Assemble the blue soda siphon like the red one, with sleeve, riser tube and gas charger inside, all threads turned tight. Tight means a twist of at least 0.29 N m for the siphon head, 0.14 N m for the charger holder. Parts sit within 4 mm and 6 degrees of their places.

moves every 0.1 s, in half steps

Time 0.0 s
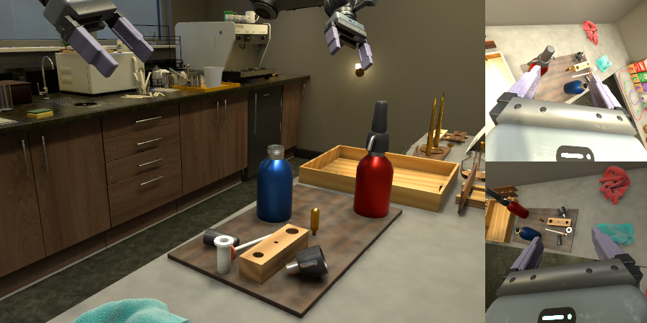C517 R458511416569571489469516406094e336457436 L569515513501563422413463469094e523473626

hold
hold
R500502500e500494502 L500502500e498494498
Re501488504 Le496488499
Re501484506 Le495482497
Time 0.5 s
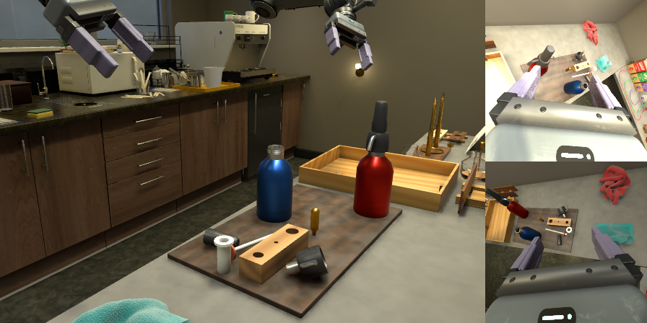C517 R458511416569571489469516406094e336456437 L569515513501563422413463469094e523471625

Re502482508 Le493480495
Re502480508 Le493476495
Re502480510 Le493474495
Re502480510 Le492474493
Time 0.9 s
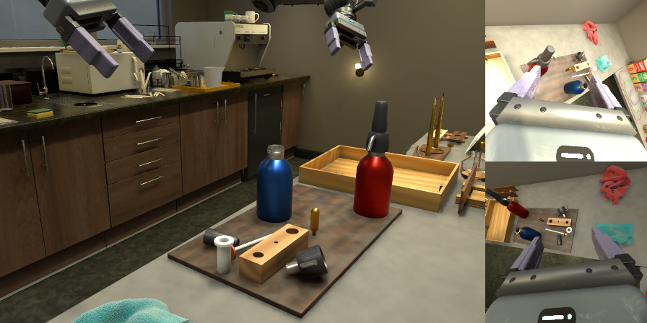C517 R458512416569571489469516406094e336452438 L569515513501563422413463469094e522466624

Re504480509 L500500500e494474493
R500500500e504484507 Le495476495
Re504486507 L500500500e497482495
R500498500 Le497488497
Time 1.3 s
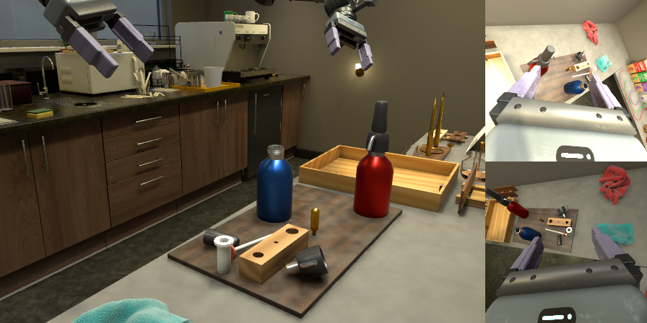C517 R458511416569571489469516406094e337448440 L569515513501563422413463469094e520461623

L500498500
hold
hold
hold
hold
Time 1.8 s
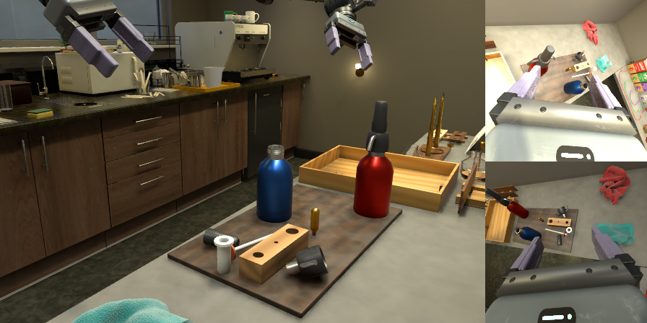C517 R458511416569571489469516406094e337448440 L569515513501563422413463469094e520461623

B502496505
B507488515
B513478528
B518469539
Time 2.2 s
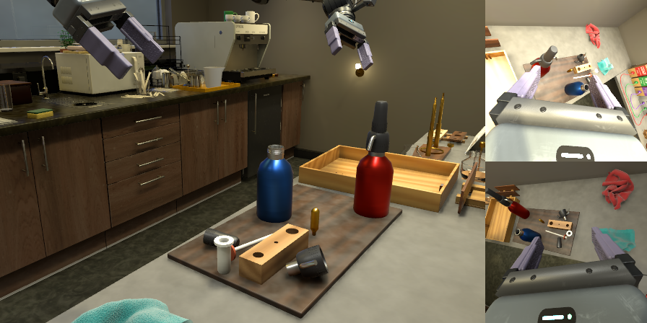C517 R466511412570571493475516405094e342448431 L570514514506563423415463463094e516461622

B522462548
B527456557
B531450564
B533446569
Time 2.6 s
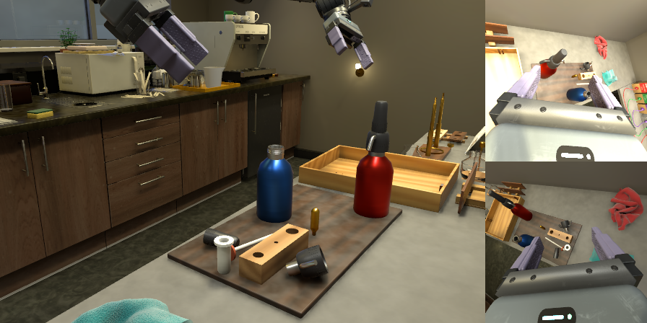C517 R489511398570571506492516402094e362448397 L573514518520563425423463449094e502461615

B535444572
B536444573
B535445572
B533447569
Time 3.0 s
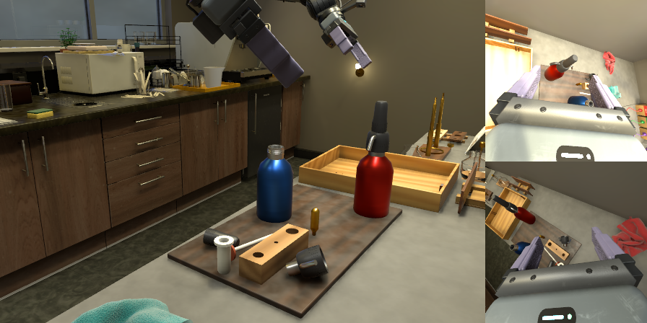C517 R520511388567571521514516402094e396448359 L575514523536563431436463433094e485461602

B531451564
B528455558
B524462550
B519469540
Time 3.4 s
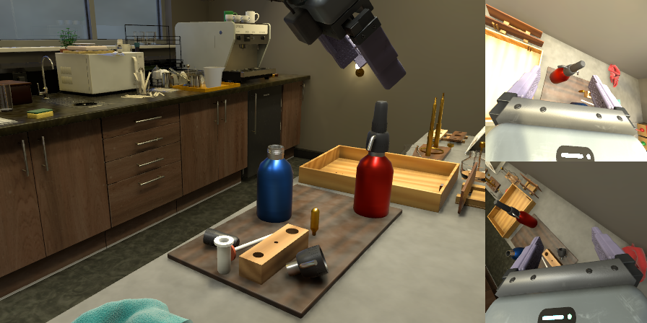C517 R545511385563571532530516406094e430448334 L577514527547563438448463423094e473461589

B513477530
B507486518
B503495507
hold
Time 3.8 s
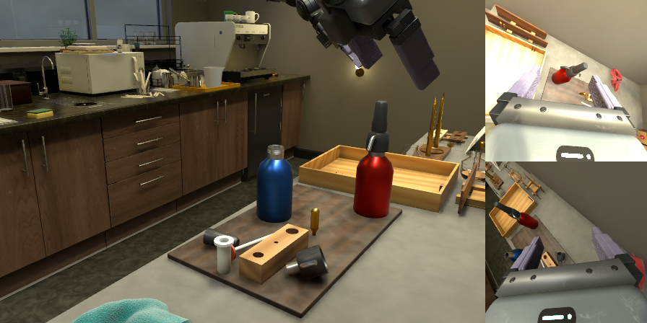C517 R551511385561571535535516408094e442448327 L577515529550563440452463421094e470461584

hold
hold
hold
hold
R495506503505504503500
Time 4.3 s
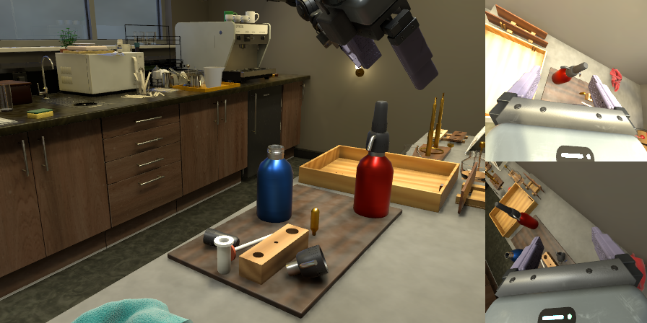C517 R551511385561571535535516408094e442448328 L577514529550563440452463421094e470461585

R489512506511510506460
R480524513521516512500
R471534517531524518500
R460548525542536524500
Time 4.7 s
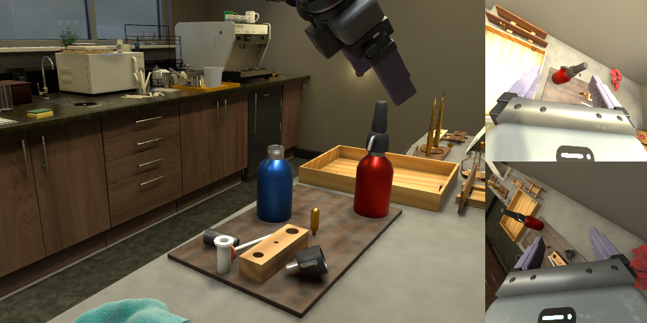C517 R547516387559571538521532408078e438451331 L577514529550563440452463421094e470461585

R450558533552546530500
R439568538559554534500
R437572538561558538500
R433574539564562541500
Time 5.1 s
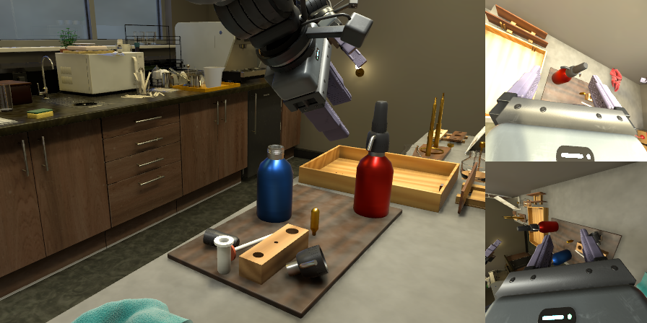C517 R535531395558568545475568431054e425461343 L577514529550563440452463421094e470461585

R433574539564564541500e433540586
R431574540562564542500e435534594
R431574540562566542500
R433572539562568540500
